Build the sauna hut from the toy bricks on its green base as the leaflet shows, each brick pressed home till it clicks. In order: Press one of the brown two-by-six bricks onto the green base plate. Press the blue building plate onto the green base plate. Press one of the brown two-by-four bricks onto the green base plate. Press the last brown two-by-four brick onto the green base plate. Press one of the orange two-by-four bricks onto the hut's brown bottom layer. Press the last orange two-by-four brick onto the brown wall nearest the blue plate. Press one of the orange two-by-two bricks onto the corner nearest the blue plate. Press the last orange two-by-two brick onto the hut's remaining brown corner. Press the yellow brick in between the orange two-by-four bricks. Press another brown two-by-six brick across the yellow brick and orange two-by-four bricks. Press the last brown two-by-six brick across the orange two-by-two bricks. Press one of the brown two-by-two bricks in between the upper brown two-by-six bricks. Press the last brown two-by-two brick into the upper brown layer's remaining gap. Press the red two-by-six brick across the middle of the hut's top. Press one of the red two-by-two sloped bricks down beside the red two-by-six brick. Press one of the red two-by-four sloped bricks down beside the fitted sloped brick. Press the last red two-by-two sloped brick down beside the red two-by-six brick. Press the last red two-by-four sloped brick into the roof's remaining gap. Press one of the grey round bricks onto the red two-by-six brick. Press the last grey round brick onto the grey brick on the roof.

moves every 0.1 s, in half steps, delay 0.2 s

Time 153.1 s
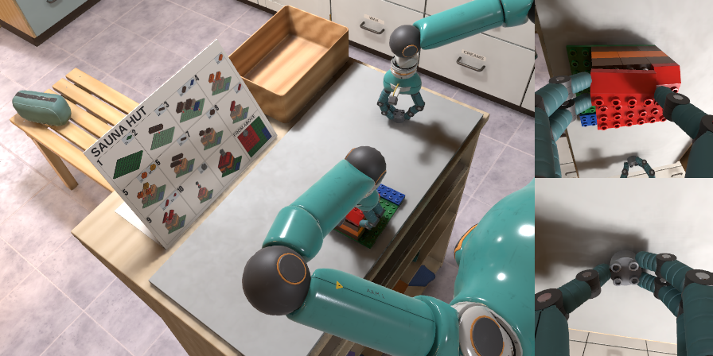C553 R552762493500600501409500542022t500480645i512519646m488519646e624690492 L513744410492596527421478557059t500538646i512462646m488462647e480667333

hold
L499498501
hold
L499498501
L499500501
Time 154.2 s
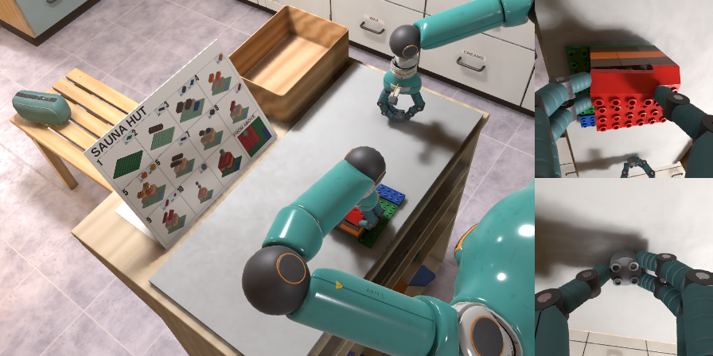C553 R552762493500600501409500542022t500480645i512519646m488519646e624690492 L513744410492596526421478558059t500538646i512462646m488462647e480667333

Lt500497500i500502500m500502500
L499498501t500501500i500499500m500499500
L497494500499500499500t500502500i500498500m500498500e506492497
L499482501487500496500t500503500i500497500m500497500
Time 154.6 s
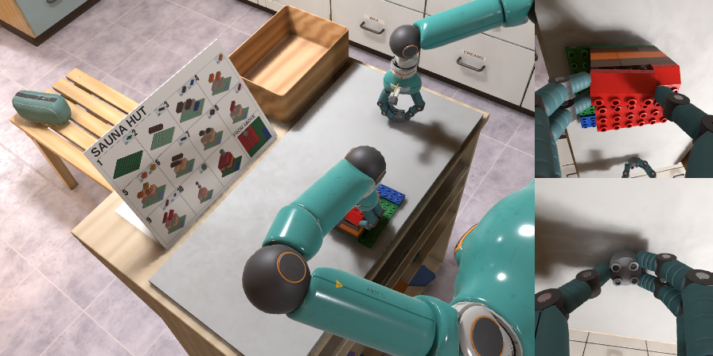C553 R552762493500600501409500542022t500480645i512519646m488519646e624690492 L513744410492596526421478558061t500539646i512461646m488461647e480667334

L503470500473500491500t500504500i500496500m500496500
L518472490466500490500t500504500i500497500m500497500
L532482478466500490500
L537496472479500494500
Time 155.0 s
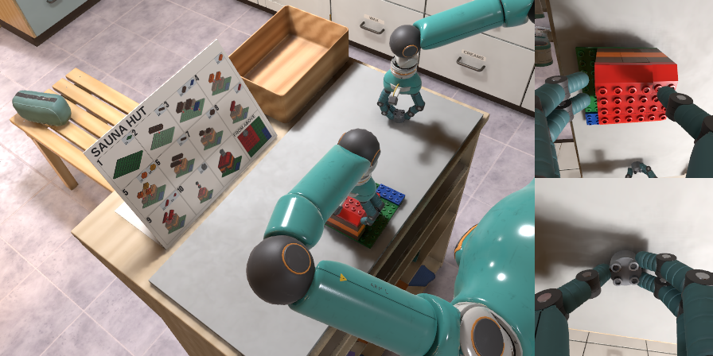C553 R552762493500600501409500542022t500480645i512519646m488519646e624690492 L514739409497600509421492560069t500543646i512457646m488457647e483665338

L533508474e499504504
L521518484e487518505
L506526494
L500520500
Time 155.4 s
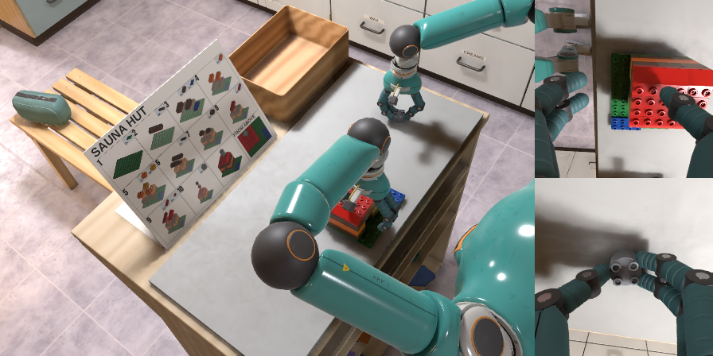C553 R552762493500600501409500542022t500480645i512519646m488519646e624690492 L521740403500600500420500561070t500544646i512457646m488457647e483666341

hold
hold
L499512501
L499522501
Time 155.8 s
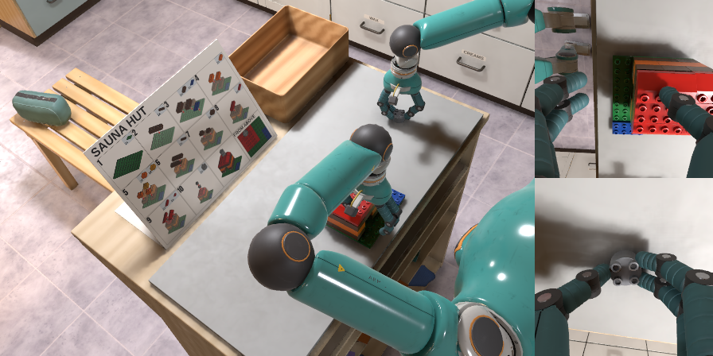C553 R552762493500600501409500542022t500480645i512519646m488519646e624690492 L521742403500600500420500560070t500544645i512457646m488457647e482667342

L500528500
L501534499
L500530500
Lt500502502
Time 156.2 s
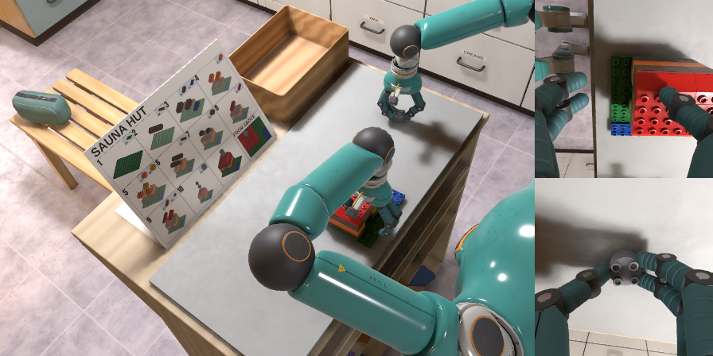C553 R552762492500600501409500542022t500480645i512519646m488519646e624690492 L521744403497600502420496560070t500544644i512457646m488457647e482667342

hold
hold
L500510500
L499494501t500503502
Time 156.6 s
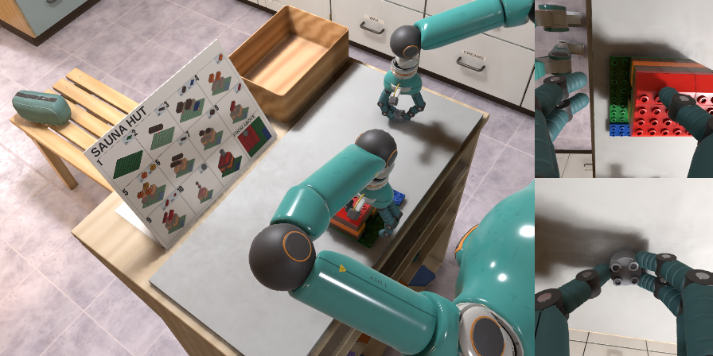C553 R552762492500600501409500542022t500480645i512519646m488519646e624690492 L521744403496600503420495560069t500543645i512457646m488457647e482667342

L499486501
L499480499t500497500i500504500m500504500
L494482495t500491499i500512500m500512500
L490488488t500490499i500512500m500512500
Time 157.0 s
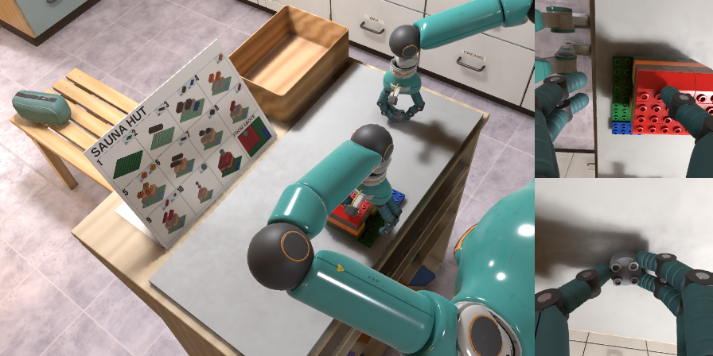C553 R552762493500600501409500542022t500480645i512519646m488519646e624690492 L521741403499600500420499561070t500545646i512458646m488458647e482667341

L474498470t500488500i500511500m500511500
L458510452500502500500t500495500i500505500m500505500
L446528438t500495500i500503500m500503500
L440542432500502500500t500497499i500502499m500503499e478530416
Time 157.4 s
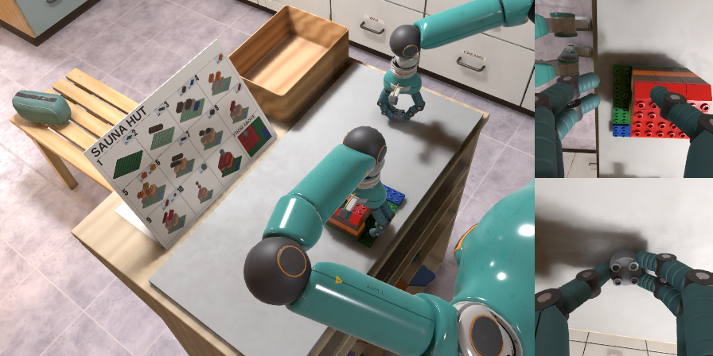C553 R552762493500600501409500542022t500480645i512519646m488519646e624690492 L515741397500600500421500561045t500532646i512470647m488470647e479669333

L443550435t500492498i500506499m500506499
L450550442500502500500t500498500i500502500m500502500
L465542456i500499501m500499501
L477528472
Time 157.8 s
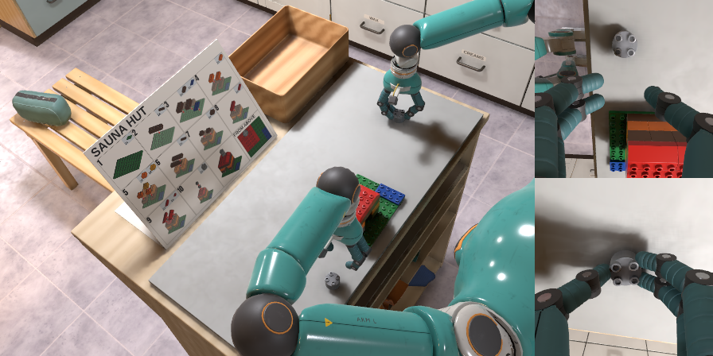C553 R552762493500600501409500542022t500480645i512519646m488519646e624690492 L503751383500600501422500562036t500527645i512474646m488474646e475676315

L490514488m500498500
L497504497
hold
hold
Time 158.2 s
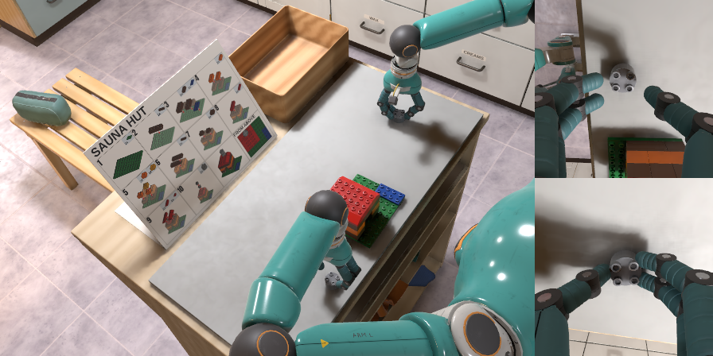C553 R552762493500600501409500542022t500480645i512519646m488519646e624690492 L500755379500600500422500562040t500529645i512472647m488472647e474679310

L499516501
L499530501i500501500
L500530500t500496499i500504499m500503499
L500524500t500497500i500504500m500503500
L500516500t500495500i500505500m500505500
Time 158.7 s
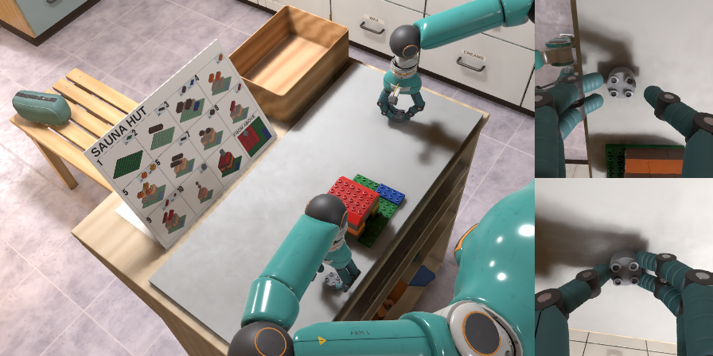C553 R552762493500600501409500542022t500480645i512519646m488519646e624690492 L500759379500600500422500562038t500528645i512473647m488472646e473681312

L500508500t500496500i500505500
L500504500t500496500i500505500m500505500
Lt500496500i500505500m500505500
Lt500501500i500501500
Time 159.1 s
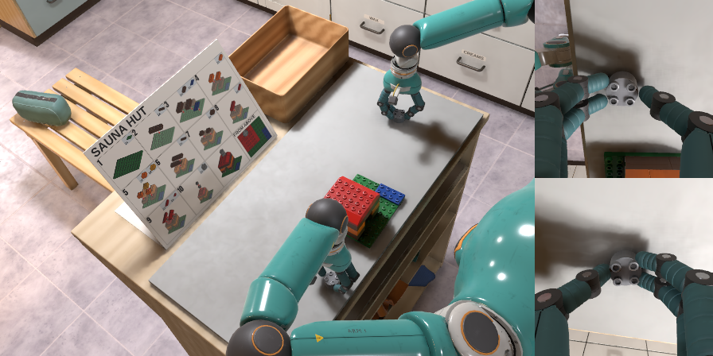C553 R552762493500600501409500542022t500480645i512519646m488519646e624690492 L500762379500600500422500562028t500523645i512479647m488477646e473682313

Lt500499500i500501500m500501500
L500498500t500490497i500508498m500506498
L500488503t500480492i500515494m500513495
L502476510t500474489i500520492m500519493e507484507
L505458532t500476489i500520492e509472528
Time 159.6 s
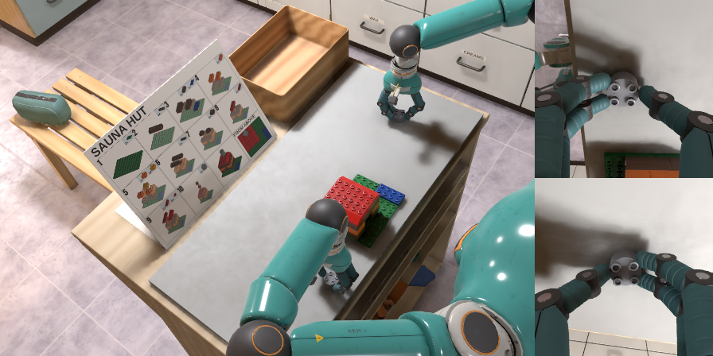C553 R552762493500600501409500542022t500480645i512519646m488519646e624690492 L500761379500600500422500562024t500521645i512480647m488480646e473682313

L509442555
L510434573497498500500i500520492
L512434586
L515438594500498500500
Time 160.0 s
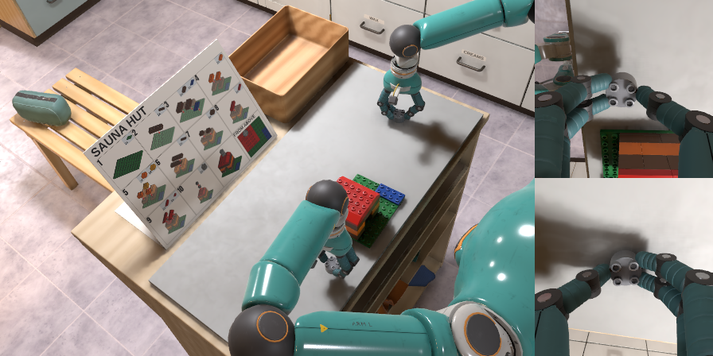C553 R552762493500600501409500542022t500480645i512519646m488519646e624690492 L501751388500600500421500562022t500520645i512481646m488480646e475675322

L514448596500496500500
L515466600e529480591
L515484600501498501500
L512494577501498501500
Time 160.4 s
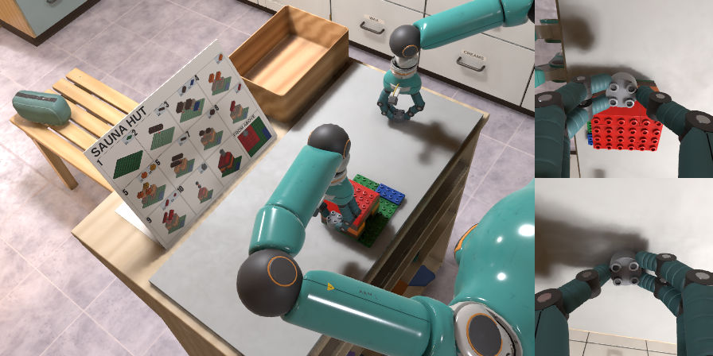C553 R552762493500600501409500542022t500480645i512519646m488519646e624690492 L504738409500600499420501560022t500520645i512481646m488480646e480670343

L508498552
L504504525
L500510506
L499508499
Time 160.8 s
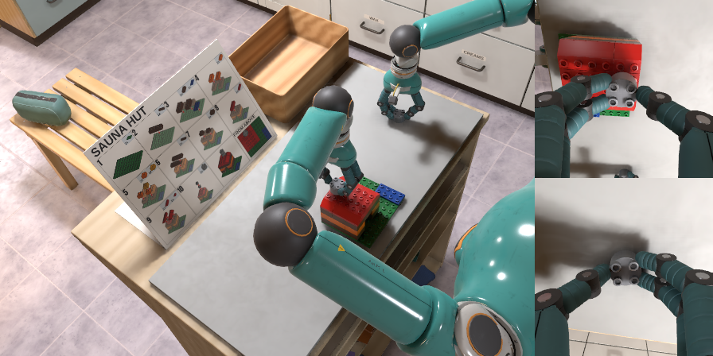C553 R552762493500600501409500542022t500480645i512519646m488519646e624690492 L507737424500600499420501559022t500520645i512481646m488480646e484670354

hold
hold
L500502500500498500500
L499506501499496499500
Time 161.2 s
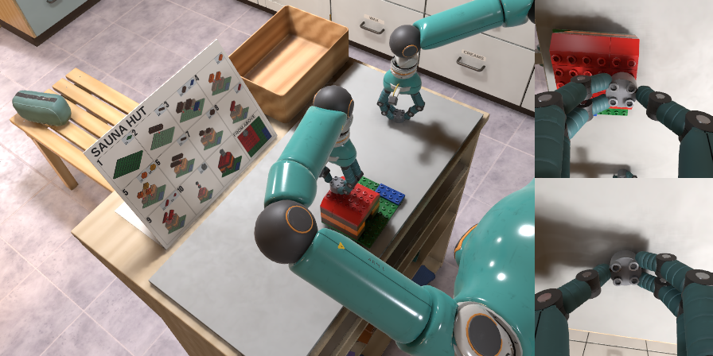C553 R552762493500600501409500542022t500480645i512519646m488519646e624690492 L507738424500600499420500559022t500520645i512481646m488480646e484671354

L499508501
L500506500
L501506499
L500506500
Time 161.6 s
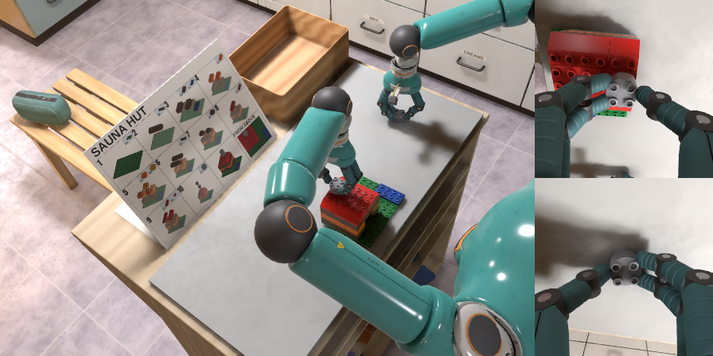C553 R552762493500600501409500542022t500480645i512519646m488519646e624690492 L507739424501600499418501558022t500520645i512481646m488480646e484671355

L500504500
hold
hold
L500508500
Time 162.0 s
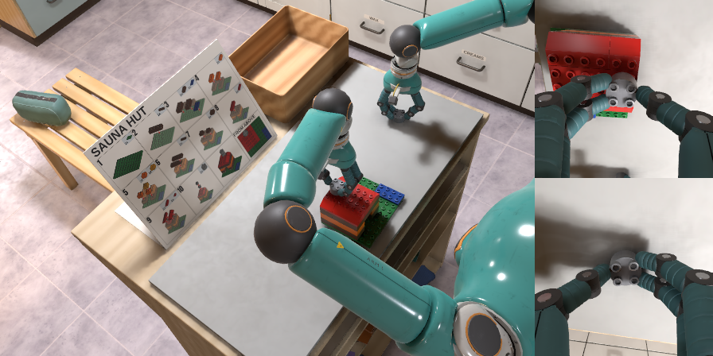C553 R552762493500600501409500542022t500480645i512519646m488519646e624690492 L507740424500600499418501558022t500520645i512481646m488480646e483672355

L500514500499500499500
L500518500
L500520500
L500516500499500499500
hold
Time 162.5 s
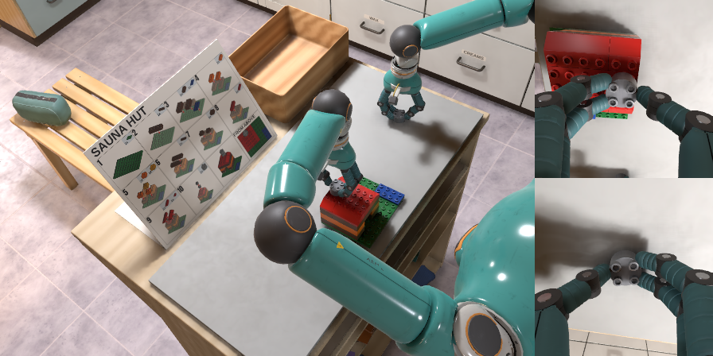C553 R552762493500600501409500542022t500480645i512519646m488519646e624690492 L507741424501600498418502558022t500519644i512481646m488480646e483672355

hold
R497490500 L501508499t500488496i500511497m500510497
R493480493 L501500499500500503500t500501500i500501500m500501500
R479470472500504500500 L500498500t500501500i500499500m500499500
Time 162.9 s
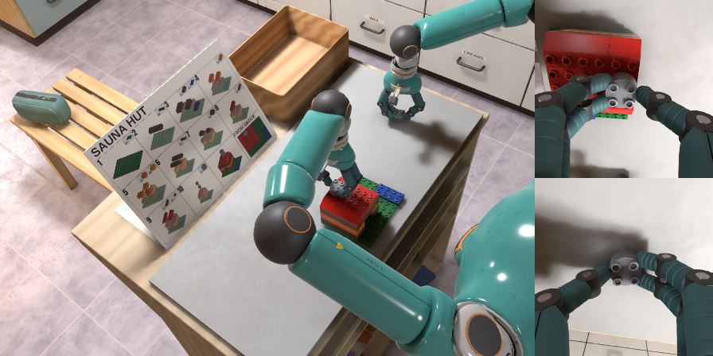C553 R552761493500600501409500542022t500480645i512519646m488519646e624690492 L507741424501600498418502558022t500520644i512481646m488480646e483673355

R468462450500506500500 L500496500t500502500i500497500m500497500
R456460430500506500500 L500490500t500502500i500496500m500496500
R445462418500508500500e436470486 L499480501t500504500i500495500m500495500
R444464414500510500500 L492468500t500504500
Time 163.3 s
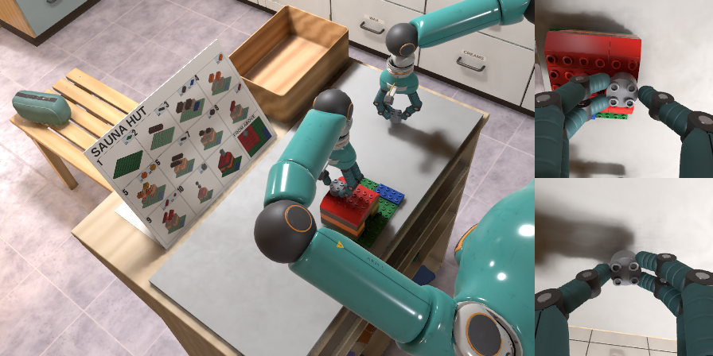C553 R546754485500600501410500544022t500480645i512519646m488519646e618687491 L507741424500600498418501558028t500523645i512478647m488478646e483672355

R444464414500510500500 L477462498t500505500i500496500m500496500
R444466414500508500500 L450472497501502499500t500512500i500489500m500489500
R441464414500508500500e421470464 L425484495501504499500t500517500i500483500m500484500
R441464414500510500500e424468458 L408500493500506500500i500486500m500486500
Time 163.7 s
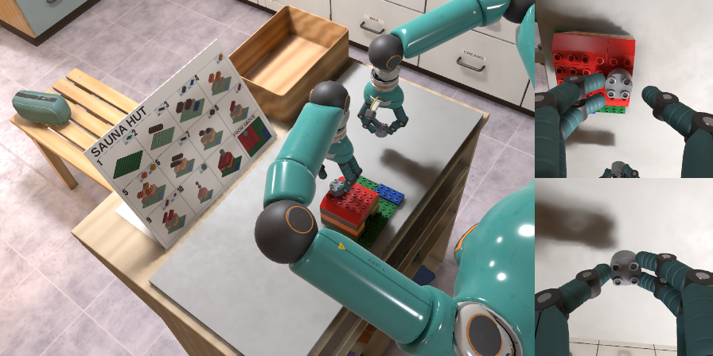C553 R534746466500600501414500550022t500480645i512519646m488519646e601681487 L503733424500600499419501558038t500528645i512473647m488473646e483671352

R444466414500510500500e425474454 L402512493t500508500
R444466414500508500500e425476448 L401524494501504501500
R443466415501508501500e429478444 L404530494501506501500
R443470415501510501500e432480438 L414538495
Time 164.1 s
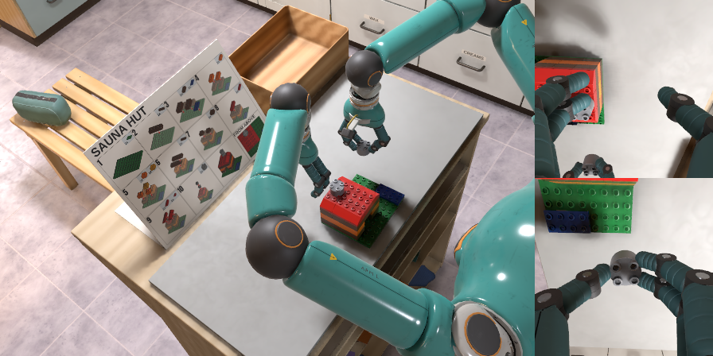C553 R521738446501600501417500556022t500480645i512519646m488519646e584675476 L483734423501600499421501561069t500544645i512458647m488458646e478676349

R447478419500508500500 L426548496500504503500
R459484439500506500500 L448542497
R473494458 L469530498501502501500
R488504481500502503500 L489516500
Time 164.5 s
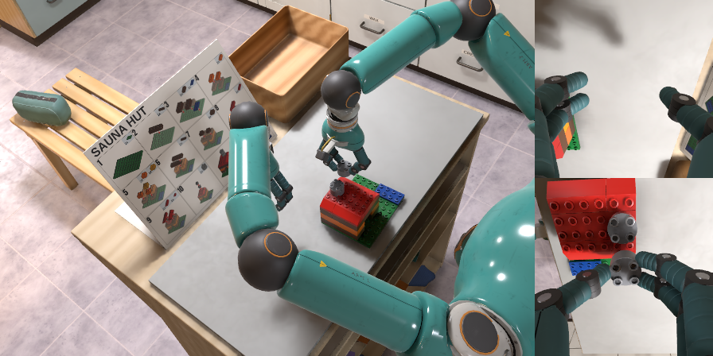C553 R508732428501600502421500561022t500480645i512519646m488519646e570672463 L465743422500600499423501564070t500544645i512457647m488457646e475683349

R497510494
hold
hold
hold
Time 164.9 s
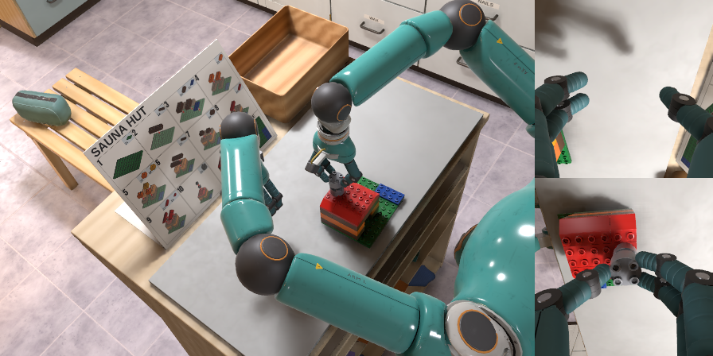C553 R506733424500600502422499562022t500480645i512519646m488519646e568672462 L462746422500600500423500564070t500544645i512457647m488457646e475684348

hold
R502504504499500501500
R503508506500502503500
R502508504
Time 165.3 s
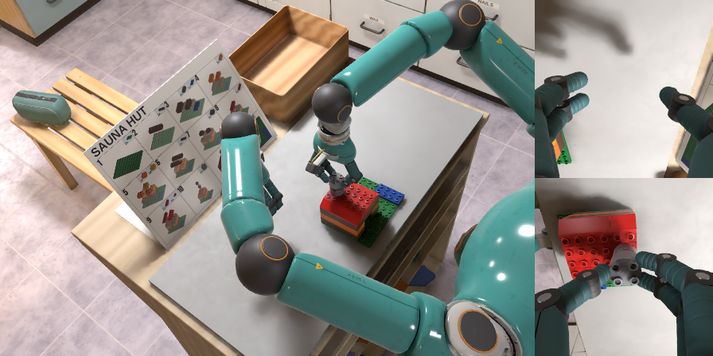C553 R506733425500600502422499562022t500480645i512519646m488519646e569672462 L462746422500600500423500564070t500544645i512457647m488457646e475684348

R500508500
R500508500
R500508500
hold
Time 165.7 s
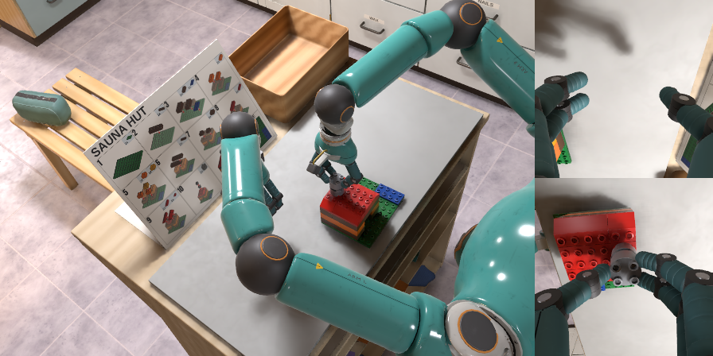C553 R506735425499600502423498563022t500480645i512519646m488519646e569673463 L462746422500600500423500564070t500544645i512457647m488457646e475684348

hold
R500508500
R500514500
R500518500500500503500
R500520500
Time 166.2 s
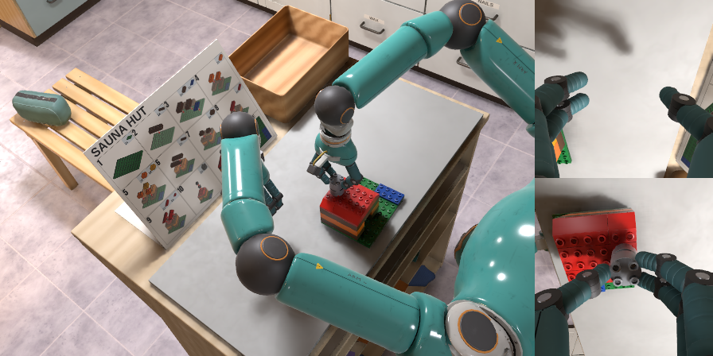C553 R506735425498600502423498563021t500480645i512519646m488519646e569673463 L462746422500600500423500564070t500544645i512457647m488457646e475684348

R500518500
hold
hold
R500508500500500497500t500512496i500490497m500489496 L497500500
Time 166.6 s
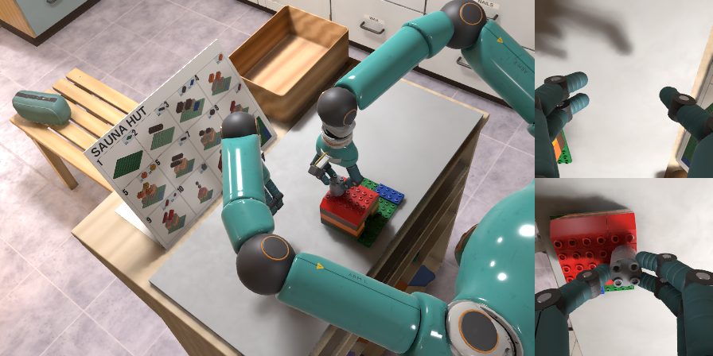C553 R506736425497600502423496563021t500480644i512519646m488519646e569673464 L462746422500600500423500564070t500544645i512457647m488457646e475684348

R500500500t500499500i500499500m500499500e498496496
R500498500t500498500i500501500m500501500e498492493
R500498500t500498500i500502500m500502500
R500488500t500497500i500503500m500503500
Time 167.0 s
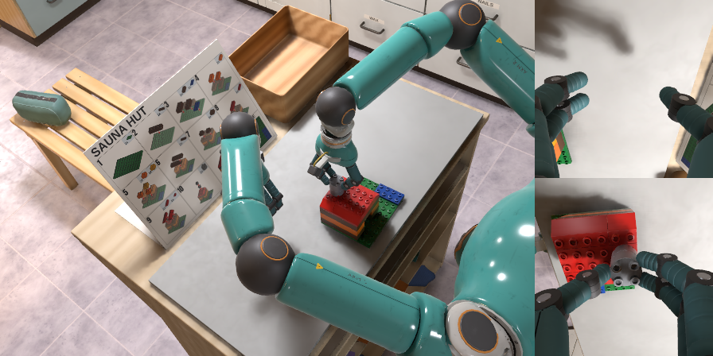C553 R506736425498600502423497563024t500478645i512520646m488520646e569673463 L462746422500600500423500564070t500544645i512457647m488457646e475684348

R501476501t500496500i500505500m500505500
R512462511499500499500t500496500i500505500m500505500
R525456523t500496500i500505500m500504500
R548464543t500489500i500511500m500511500
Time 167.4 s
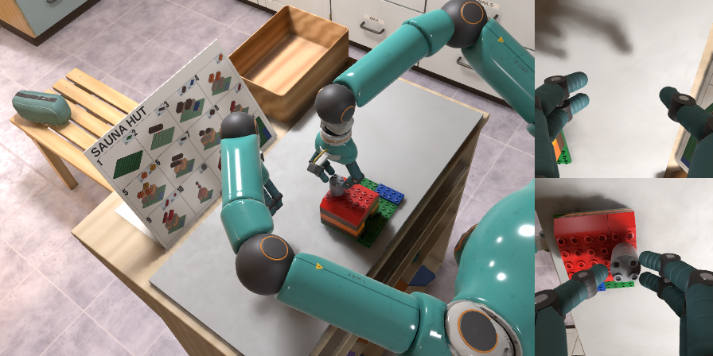C553 R507732425498600502423498563032t500475645i512524646m488524646e571671463 L462746422500600500423500564070t500544645i512457647m488457646e475684348

R571476562t500487500i500512500m500512500e575486549
R583482573499500499500i500510500m500510500
R584484574
R583492573500500497500
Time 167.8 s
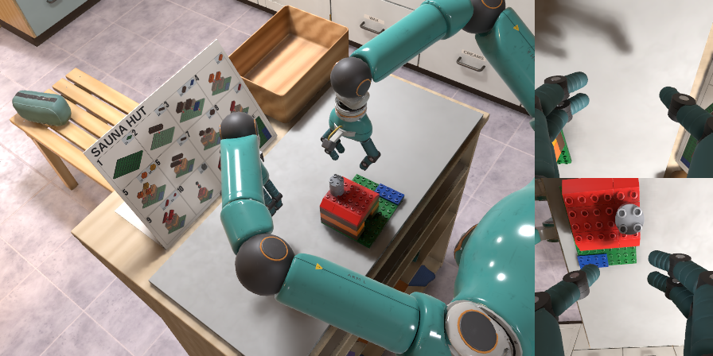C553 R519725436498600501423498563055t500463645i512535646m488535647e587668473 L462746422500600500423500564070t500544645i512457647m488457646e475684348

R577502567t500499501e585512539
R558510552500500497500e566512526
R538512533e543510516
R517508517
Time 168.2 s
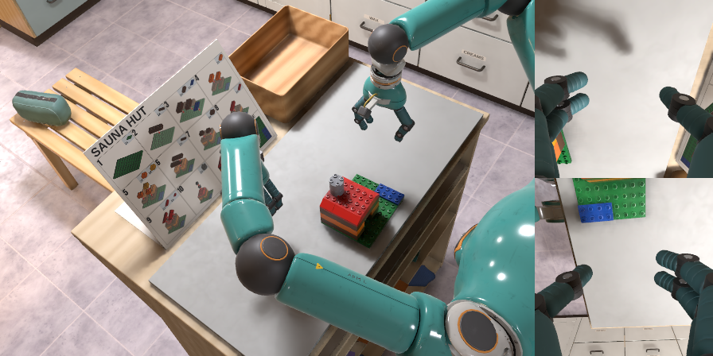C553 R537724451499600501423499563061t500460645i512539646m488538647e605671482 L462746422500600500423500564070t500544645i512457647m488457646e475684348

R504502504499500499500
hold
hold
hold
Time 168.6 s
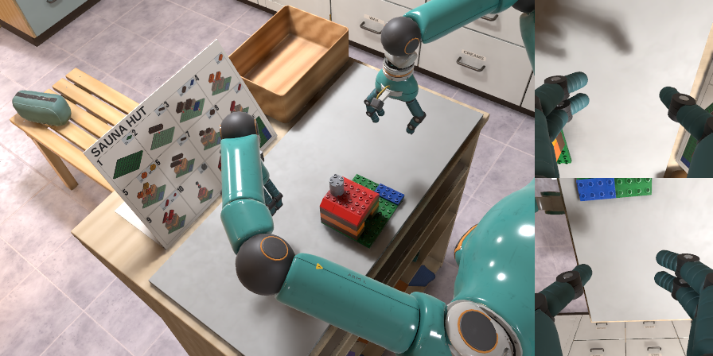C553 R540726454500600500422500563062t500460646i512539646m488538647e608672483 L462746422500600500423500564070t500544645i512457647m488457646e475684348

hold
hold
hold
hold
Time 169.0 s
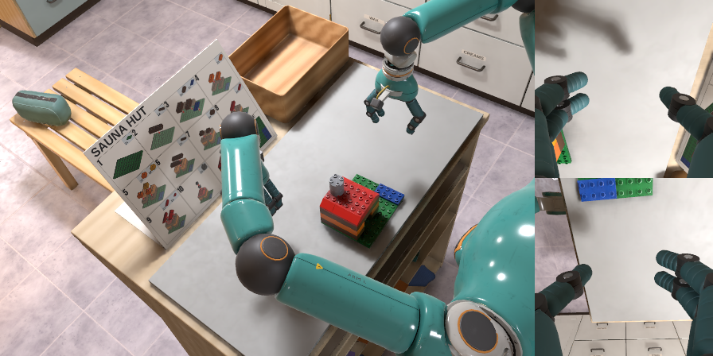C553 R540726454500600500422500563062t500460646i512539646m488538647e608672483 L462746422500600500423500564070t500544645i512457647m488457646e475684348

hold
hold
hold
hold
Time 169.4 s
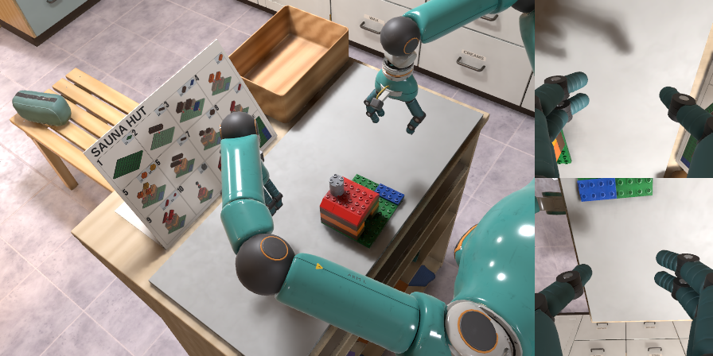C553 R540726454500600500422500563062t500460646i512539646m488538647e608672483 L462746422500600500423500564070t500544645i512457647m488457646e475684348

done
